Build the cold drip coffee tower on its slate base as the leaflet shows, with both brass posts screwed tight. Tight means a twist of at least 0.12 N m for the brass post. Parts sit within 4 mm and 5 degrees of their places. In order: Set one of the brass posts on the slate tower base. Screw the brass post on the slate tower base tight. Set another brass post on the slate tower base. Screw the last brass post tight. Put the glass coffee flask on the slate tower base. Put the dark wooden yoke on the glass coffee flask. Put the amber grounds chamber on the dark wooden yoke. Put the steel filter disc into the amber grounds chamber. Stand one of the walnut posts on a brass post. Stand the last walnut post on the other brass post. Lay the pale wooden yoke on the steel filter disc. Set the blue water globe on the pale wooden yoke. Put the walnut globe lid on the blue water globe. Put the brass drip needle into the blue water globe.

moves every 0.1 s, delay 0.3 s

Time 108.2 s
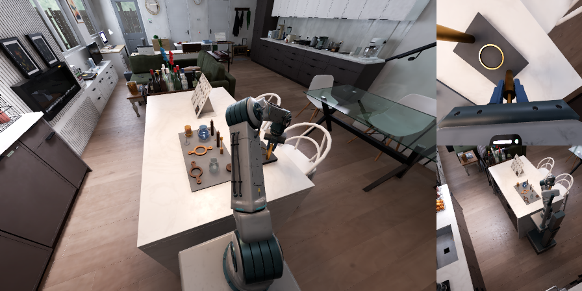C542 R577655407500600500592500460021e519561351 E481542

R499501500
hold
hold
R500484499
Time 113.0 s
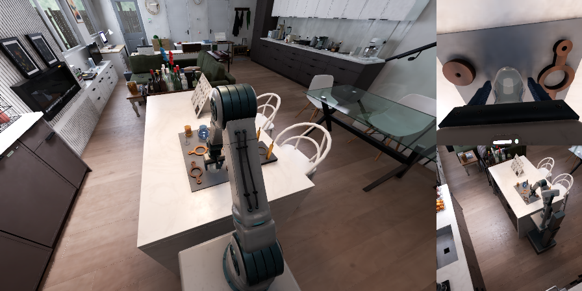C542 R491673389495599515405500469080e508542331 E481542

R500500500500500500460
R500500500500500500490
R500500500500500500490
R500500500500500500490
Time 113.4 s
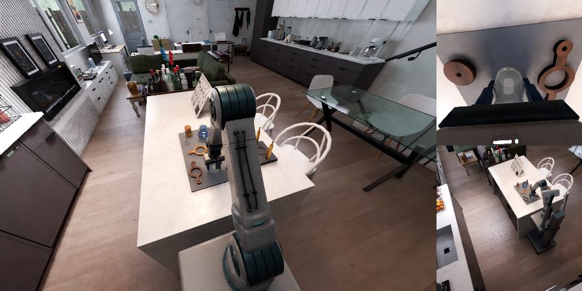C542 R491673389495599516405500469060e507542331 E481542

hold
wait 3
R504487501
R509475504500501500500
R524470511500504500500
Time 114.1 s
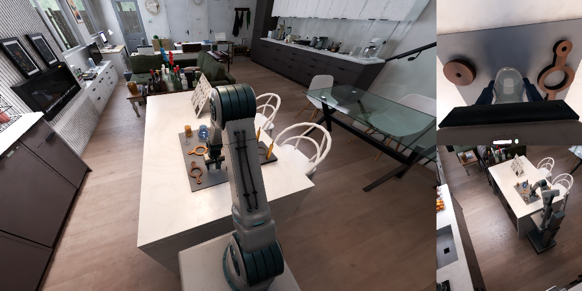C542 R491673389495599516405500469059e507542331 E481542

R539474517500507500500
R548477522500509500500
R550477523500509500500
R549477522500509500500
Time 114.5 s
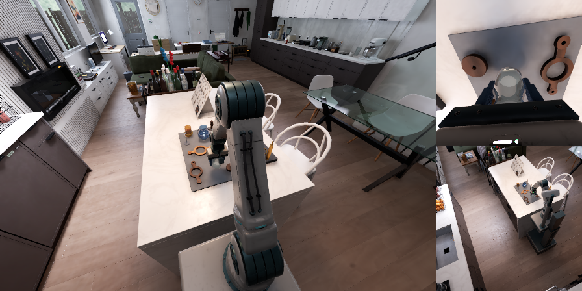C542 R498664393496599516404500473059e511539327 E481542

R549477522500510500500
R550477522500510500500
R550478522500509500500
R550479522500509500500
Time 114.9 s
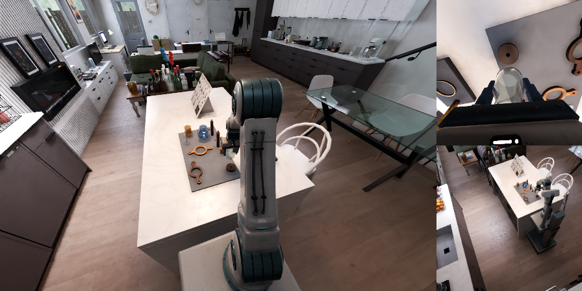C542 R518655402498599516401500485059e519537326 E481542

R550480523501510499500
R551484524501511499500
R551491523500512500500
R550504523500512500500
